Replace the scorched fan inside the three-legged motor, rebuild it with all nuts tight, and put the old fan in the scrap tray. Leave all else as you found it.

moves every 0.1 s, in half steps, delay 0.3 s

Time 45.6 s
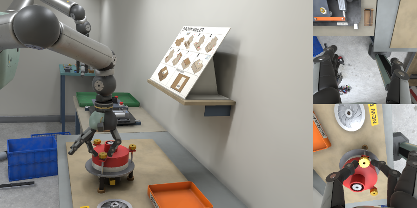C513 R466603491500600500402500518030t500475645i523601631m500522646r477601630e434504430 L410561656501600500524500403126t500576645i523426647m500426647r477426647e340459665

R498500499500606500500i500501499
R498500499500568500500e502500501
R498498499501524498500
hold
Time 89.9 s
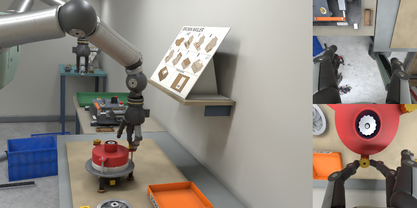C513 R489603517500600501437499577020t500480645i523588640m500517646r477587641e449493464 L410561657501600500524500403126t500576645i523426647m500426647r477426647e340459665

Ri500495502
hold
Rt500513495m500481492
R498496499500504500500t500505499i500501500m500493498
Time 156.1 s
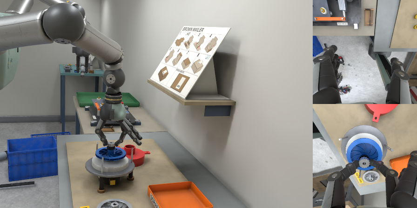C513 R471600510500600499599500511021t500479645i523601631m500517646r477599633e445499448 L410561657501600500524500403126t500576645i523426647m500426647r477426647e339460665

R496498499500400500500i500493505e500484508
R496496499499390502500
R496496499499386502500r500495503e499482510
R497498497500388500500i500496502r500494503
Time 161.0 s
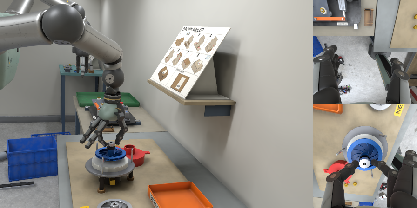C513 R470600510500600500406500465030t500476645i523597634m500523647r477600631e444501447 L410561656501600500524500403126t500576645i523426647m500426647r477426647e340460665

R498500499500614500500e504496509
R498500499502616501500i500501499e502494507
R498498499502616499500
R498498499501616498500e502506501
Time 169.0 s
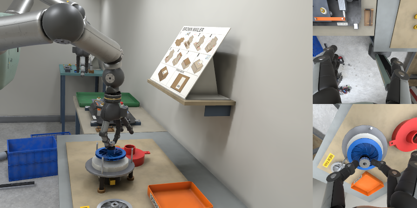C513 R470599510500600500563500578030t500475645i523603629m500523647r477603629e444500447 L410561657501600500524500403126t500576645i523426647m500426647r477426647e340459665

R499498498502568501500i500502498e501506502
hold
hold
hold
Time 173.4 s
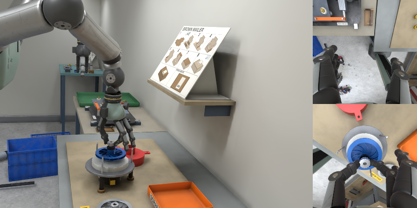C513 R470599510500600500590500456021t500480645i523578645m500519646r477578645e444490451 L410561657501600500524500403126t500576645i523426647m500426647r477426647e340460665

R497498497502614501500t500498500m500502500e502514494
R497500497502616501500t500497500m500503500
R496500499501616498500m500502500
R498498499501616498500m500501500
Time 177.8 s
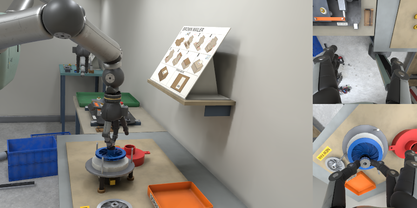C513 R470599510501600500505500600020t500481645i523593637m500518646r477594637e444495449 L410561657501600500524500403126t500576645i523426647m500426647r477426647e340460665

R494498498498384499500i500493504r500493504e502504501
R494498498498384499500
R494498498498384501500
R495498496498384501500i500497501r500497501e502506501
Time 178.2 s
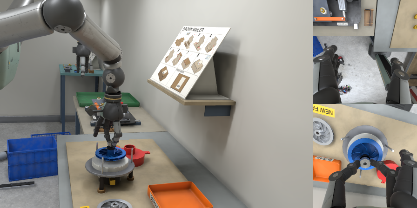C513 R470599510501600500419501559020t500481645i523583643m500518646r477585642e444493449 L410561657501600500524500403126t500576645i523426647m500426647r477426647e340459665

R495496496499382502500
R495498496499384502500i500497501r500498501
R495498496498384499500e502504501
R495496495498384499500
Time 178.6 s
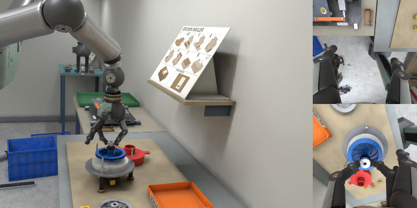C513 R470599510500600500403500476020t500481645i523579645m500518646r477580644e444493449 L410561657501600500524500403126t500576645i523426647m500426647r477426647e339460665

R497498495500384500500
R497498495498384499500e502504501
R497498495498384499500
R499498496498386501500
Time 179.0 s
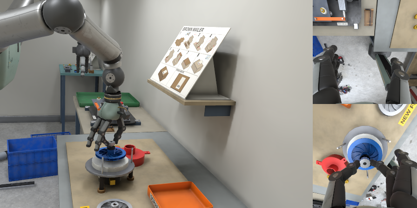C513 R470599510500600500447500415020t500480645i523578645m500518646r477579645e444492449 L410561657501600500524500403126t500576645i523426647m500426647r477426647e339460665

R499498496498384501500e501502502
R499498496499382502500
R499498496500384500500
R499498498500392500500
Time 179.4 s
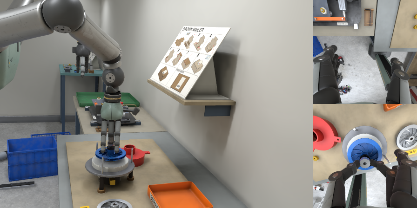C513 R470599510500600499531499405020t500480645i523577645m500518646r477579645e444493450 L410561657501600500524500403126t500576645i523426647m500426647r477426647e340460665

R499496498500434500500
R499498498500476500500
R499498498
hold
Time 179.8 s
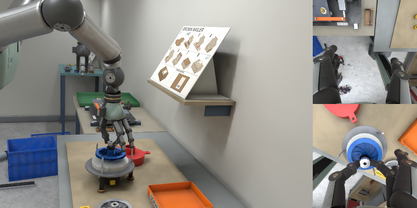C513 R470599510500600500590500456020t500481645i523577645m500518646r477579645e443491450 L410561657501600500524500403126t500576645i523426647m500426647r477426647e340460665

Rt500513495m500482493r500499500
R499498498500504500500t500504499m500494498
R499498498500510500500t500499500m500501500r500501500
R499498498500520500500r500501500
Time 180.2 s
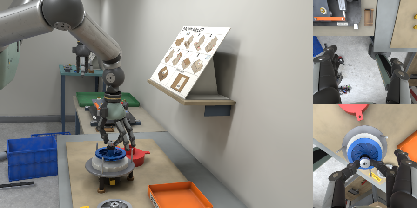C513 R470599510500600500592500460020t500480645i523577645m500518646r477578645e443491450 L410561657501600500524500403126t500576645i523426647m500426647r477426647e340460665

R499498498500536500500t500499500
R499498498501570498500m500501500
R499498498501598498500t500498500m500503500e502510494
R498500499500610500500t500498499
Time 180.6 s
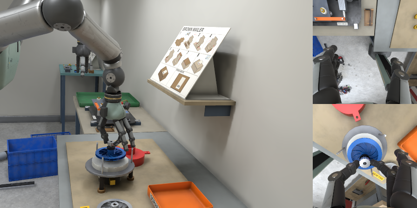C513 R470599510500600500584500446024t500478645i523577645m500520647r477579645e444492450 L410561657501600500524500403126t500576645i523426647m500426647r477426647e340460665

R498500499500614500500t500498499
R496500499502618499500
R497498497502616499500t500499500i500509495r500509495e500516492
R497498497501616498500i500514492r500514492
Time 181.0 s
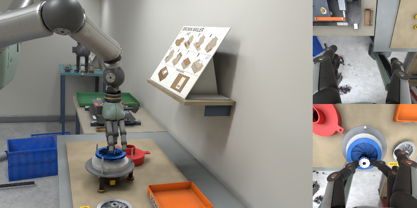C513 R470599510500600499520499402029t500476645i523577645m500522647r477579645e444495449 L410561657501600500524500403126t500576645i523426647m500426647r477426647e340460665

R496498499500614500500i500514492r500514492
R498498501502616499500i500515490r500512491e502512501
R498498499501616498500i500511493r500508493
R498500499500616500500r500504497e503504503
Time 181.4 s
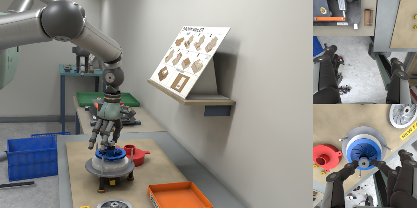C513 R470599510500600500438500421030t500475645i523589639m500523647r477591638e444499447 L410561656501600500524500403126t500576645i523426647m500426647r477426647e340459665

R498500499502616501500i500504497r500506495e502494507
R498498499502616499500i500502498
R498498499501616498500
R498498499500616500500i500502498r500504496e504498509
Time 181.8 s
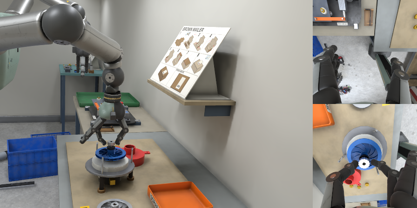C513 R470599510500600500400500497030t500475645i523601631m500523647r477597634e444499447 L410561657501600500524500403126t500576645i523426647m500426647r477426647e340459665

R498498499502614501500e502490509
R500498500502616499500r500504496
R499500498501616498500r500502498e502506501
R499500498501616498500e502490509
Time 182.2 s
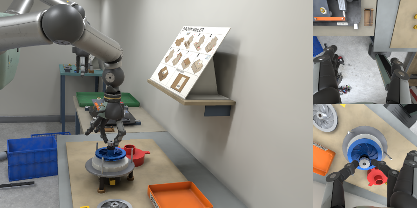C513 R470599510500600500433500574030t500475645i523600631m500523647r477599632e444499447 L410561657501600500524500403126t500576645i523426647m500426647r477426647e340459665

R498498499502616501500
R498498499502616501500
R499500498501614498500r500505495e501500502
R499498496501616498500e500488506
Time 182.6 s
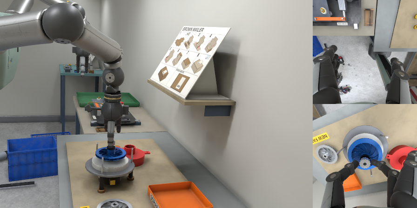C513 R470599510500600500514500599030t500475645i523601631m500523647r477598634e444500447 L410561657501600500524500403126t500576645i523426647m500426647r477426647e340460665

R499498498502616499500
R498498499502616499500e501512496
R499498498502608501500
R499498498500568500500
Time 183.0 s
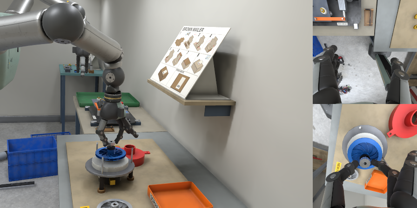C513 R470599510500600500585500553030t500475645i523601631m500523647r477598633e444500447 L410561657501600500524500403126t500576645i523426647m500426647r477426647e340459665

R499500498500524500500
hold
hold
R496498499500496500500t500502500i500502498m500498500
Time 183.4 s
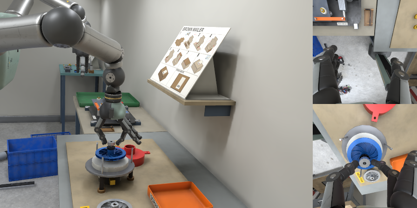C513 R471599510500600500600500504030t500475645i523601631m500523647r477598633e444502446 L410561656501600500524500403126t500576645i523426647m500426647r477426647e340460665

R496498499500490500500t500505500m500495500
R498500499500482500500
R498500499500470500500t500505500m500495500
R498500499500436500500t500501500m500498500e502488509
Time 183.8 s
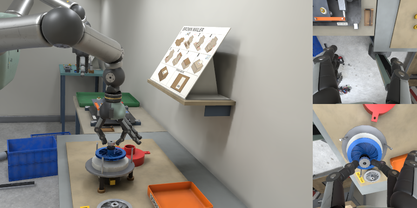C513 R470599510500600500600500510025t500478645i523600631m500520647r477598633e444502446 L410561657501600500524500403126t500576645i523426647m500426647r477426647e340460665

R498498499500402500500t500506498i500501499m500490496r500503497
R498498499498386499500t500512495i500498502m500480492r500500499
R498498499498386499500t500516494i500495504m500475489r500497502e501484511
R496498499499384502500t500515494i500493505m500477490r500496503
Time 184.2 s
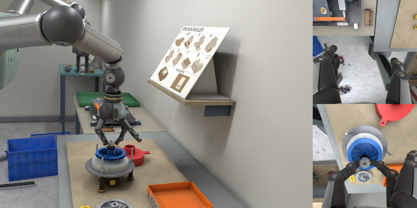C513 R470599510500600500585500552023t500479645i523600632m500519647r477598633e444500447 L410561657501600500524500403126t500576645i523426647m500426647r477426647e340459665

R496498499499384502500t500516494i500493505m500476490r500497502e500482508
R496498499500382500500i500493505r500498501
R496498499498386499500i500493504
R496498499498384499500i500494504m500477490r500501499e501482513
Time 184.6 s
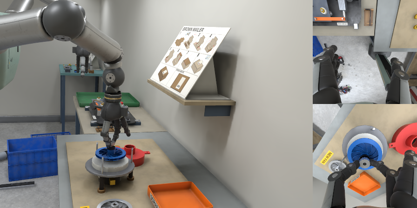C513 R470599510500600500515500599020t500480645i523593637m500518646r477590639e444496448 L410561657501600500524500403126t500576645i523426647m500426647r477426647e340459665

R496498499499384502500
R496498499499384502500i500495503
R496498499498386499500i500498501e501502502
R496498499498382499500
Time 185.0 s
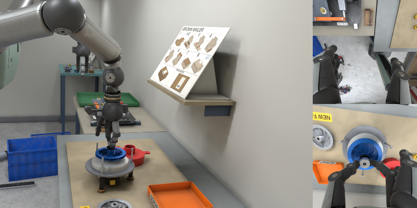C513 R470599510500600500426500568020t500480645i523586642m500518646r477584643e444493449 L410561657501600500524500403126t500576645i523426647m500426647r477426647e340459665

R497498497500382500500i500499500e501504502
R497498497500382500500e501504502
R497500497498384499500i500498501
R497500497498384499500i500497501e502500507
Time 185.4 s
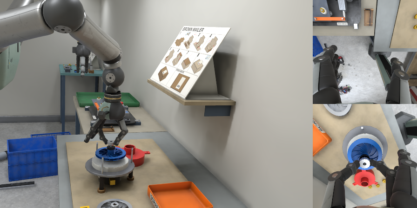C513 R470599510500600500400500498020t500480645i523583643m500518646r477584643e444493449 L410561657501600500524500403126t500576645i523426647m500426647r477426647e340459665

R499498498498384501500e502506499
R499498498499386502500
R499498498500386500500i500498501e501502502
R499498498500384500500
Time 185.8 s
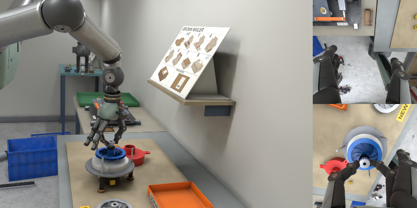C513 R470599510500600499438500421020t500480645i523580644m500518646r477584643e444493449 L410561657501600500524500403126t500576645i523426647m500426647r477426647e340459665

R499498498498382499500
R498496499498382499500e502500507
R498496499499384502500e502510499
R499496498499384502500
